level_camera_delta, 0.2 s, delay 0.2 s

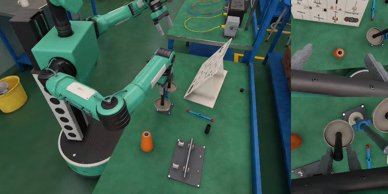R 76 703 744, 0 100 0, 52 0 86, 27. L 114 550 1116, 44 86 -27, -53 1 -85, 108. Base. Camera 921, -2 71 70, 100 2 0

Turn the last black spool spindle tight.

R499500499500402500500 L500500500 B500500500
